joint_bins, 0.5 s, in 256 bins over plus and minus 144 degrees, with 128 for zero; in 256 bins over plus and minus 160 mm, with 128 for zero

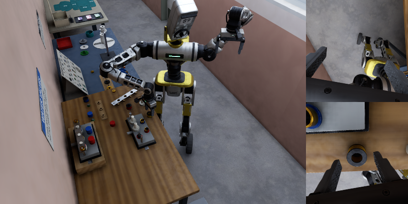R joints 88 44 -111 125 -105 73 -47, 327 -144 908, 0 0 -100, -76 -65 0, 62. L joints 9 144 26 92 -30 112 -157, 274 296 1380, 0 0 -100, 0 -100 0, 110. Torso joints 468. Base. Camera 1439 64 2097, -71 -12 -70, -14 99 -3

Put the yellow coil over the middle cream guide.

126 127 126 126 125 126 128 143 128 128 128 128 128 128 128 255 128 128 128 128
